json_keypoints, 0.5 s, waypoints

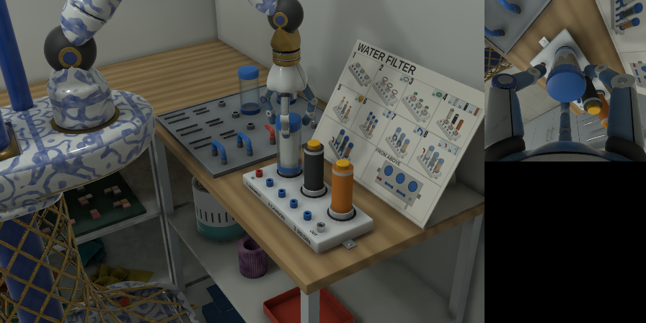R 458 -260 160, 0 0 -100, 40 -92 0, 67, tips 0 -42 147, 36 21 146, -36 21 146. Base. Camera -135 -1278 782, 36 77 -52, 89 -45 -6
{"arm": {"points": [458.0, -259.9, 280.1, 440.9, -220.1, 159.9, 475.6, -300.2, 160.2], "thumb": [0.0, -41.8, 146.6], "index": [36.0, 21.0, 146.5], "middle": [-36.0, 20.6, 146.5]}, "base": [0.0, 0.0, 0.000]}

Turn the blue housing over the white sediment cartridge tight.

{"arm": {"points": [457.5, -260.5, 281.2, 413.7, -256.1, 161.3, 500.8, -264.5, 161.1], "thumb": [0.0, -41.5, 146.6], "index": [35.6, 20.7, 146.6], "middle": [-36.5, 20.8, 146.8]}}
